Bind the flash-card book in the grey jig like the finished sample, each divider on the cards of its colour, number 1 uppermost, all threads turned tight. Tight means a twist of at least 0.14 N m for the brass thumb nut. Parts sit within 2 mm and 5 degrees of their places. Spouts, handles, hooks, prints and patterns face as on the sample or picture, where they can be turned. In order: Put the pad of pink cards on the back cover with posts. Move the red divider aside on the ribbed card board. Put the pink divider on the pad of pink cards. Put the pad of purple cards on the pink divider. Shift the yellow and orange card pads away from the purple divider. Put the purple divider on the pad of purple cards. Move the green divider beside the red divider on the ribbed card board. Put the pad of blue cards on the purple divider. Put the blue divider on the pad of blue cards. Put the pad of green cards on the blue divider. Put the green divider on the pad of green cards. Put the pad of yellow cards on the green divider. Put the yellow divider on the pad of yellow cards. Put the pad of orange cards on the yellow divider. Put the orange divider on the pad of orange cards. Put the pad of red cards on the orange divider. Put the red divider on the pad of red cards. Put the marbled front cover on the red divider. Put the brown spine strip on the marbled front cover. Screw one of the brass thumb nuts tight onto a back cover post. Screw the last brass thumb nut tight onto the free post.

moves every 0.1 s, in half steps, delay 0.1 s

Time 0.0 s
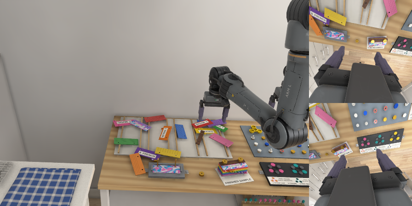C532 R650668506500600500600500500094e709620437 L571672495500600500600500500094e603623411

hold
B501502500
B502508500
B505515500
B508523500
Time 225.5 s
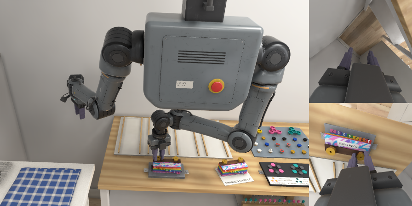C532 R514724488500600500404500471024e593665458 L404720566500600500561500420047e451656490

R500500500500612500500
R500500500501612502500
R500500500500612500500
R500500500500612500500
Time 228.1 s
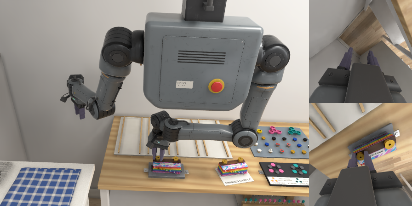C532 R514723488500600501594500467024e596665465 L404720566500600500561500420047e451656490

R500500500500522500500
hold
hold
hold
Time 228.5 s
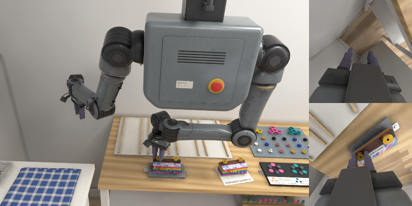C532 R514723488500600500588500453024e595665465 L404720566500600500561500420047e451656490

hold
R500500500500502500512
hold
hold
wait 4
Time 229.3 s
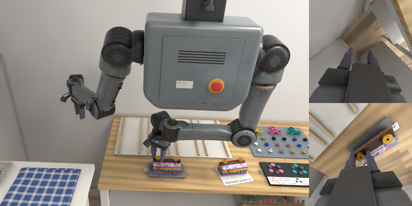C532 R514723488500600500588500452036e595665465 L404720566500600500561500420047e451656490

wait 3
R498492501
R498482501
R507468496500500500524
R519454488e524492551
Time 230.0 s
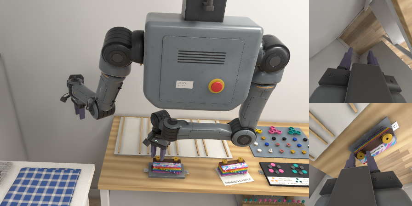C532 R514722488500600501588500452036e595665467 L404720566500600500561500420047e451656490

R540442478e543488566
R562438467e564482569
R578446455e574478560
R582460451e575476546
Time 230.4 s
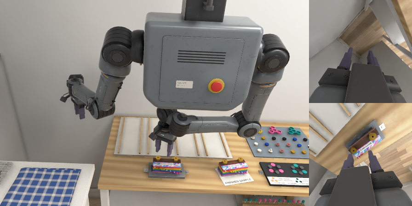C532 R524708482500600501588501452060e609661484 L404720566500600500561500420047e451656490

R579476454e572476530
R575490458e567476518
R559498467e552480510
R534500478e531488505
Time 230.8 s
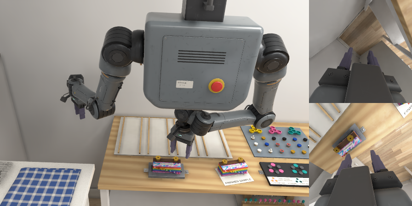C532 R541704472500600501588500452060e623656489 L404720566500600500561500420047e451656490

R515500490e514496501
Re504500499
hold
hold
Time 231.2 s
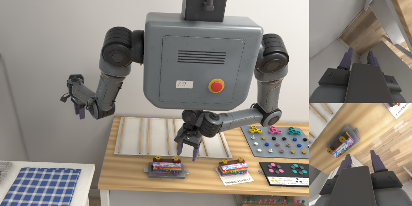C532 R544703470500600501588500452060e625655489 L404720566500600500561500420047e451656490

hold
hold
hold
hold
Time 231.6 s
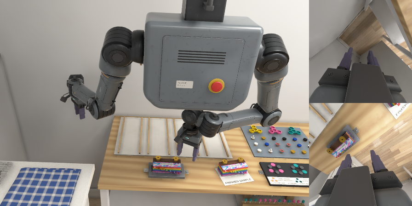C532 R544704470500600500588500452060e625655489 L404720566500600500561500420047e451656490

hold
hold
hold
hold
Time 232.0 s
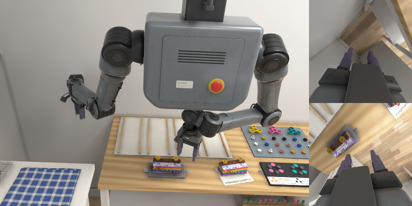C532 R544704470500600500588500452060e625655489 L404720566500600500561500420047e451656490

done
